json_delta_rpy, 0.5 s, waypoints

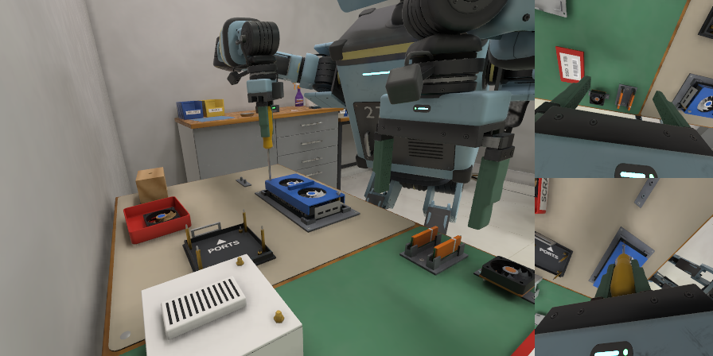R 425 -214 174, -1 2 -100, -89 -45 0, 27. L 571 173 138, 0 -1 -100, -35 -94 0, 110. Base. Camera 912 239 274, -69 -65 -32, -67 74 -6

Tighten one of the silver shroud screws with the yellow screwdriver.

{"right": {"position": {"x": 1.0, "y": -0.2, "z": -2.0}, "rotation": {"roll": 0.1, "pitch": 0.0, "yaw": -30.9}, "grip": 0.00}, "left": {"position": {"x": 0.1, "y": -0.3, "z": 0.1}}, "base": {"forward": -0.1, "left": 0.0, "turn_left": 0.0}}
